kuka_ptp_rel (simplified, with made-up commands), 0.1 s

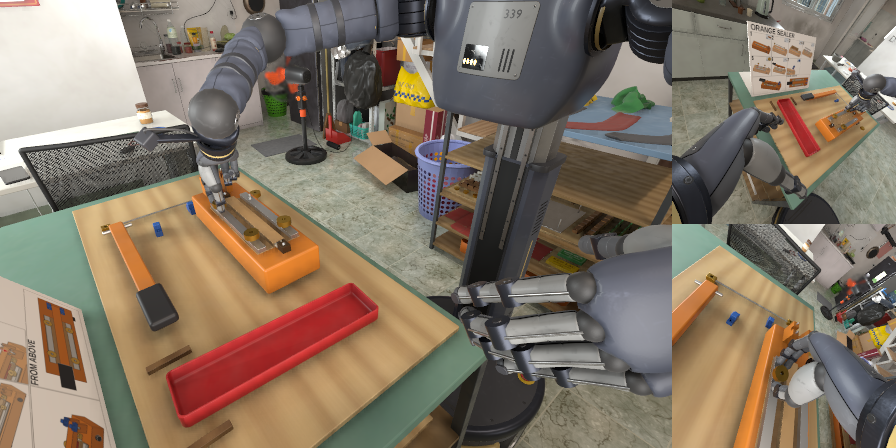R joints 82 32 -97 80 67 -109 151, 563 -273 98, 0 1 -100, -22 -98 -1, 28, tips 15 25 124, 24 69 126, 7 68 125, -10 40 66, -21 39 60. L joints 34 50 -7 87 102 -89 20, 518 298 255, -36 -74 -57, -93 31 18, 96, tips 15 12 123, 21 -106 124, 4 -106 125, -13 -107 122, -28 -104 102. Torso joints 730. Base. Camera 766 371 441, -51 -67 -54, -78 63 -3

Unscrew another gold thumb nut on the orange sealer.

R: PTP_REL {A1 -0.11, A2 -0.09, A3 0.12, A4 -0.63, A5 0.46, A6 0.08, A7 0.68}
R: GRIP(28.2)
L: PTP_REL {A1 0.02, A2 -0.04, A3 -0.05, A4 -0.03, A5 -0.04, A6 0.02, A7 -0.01}
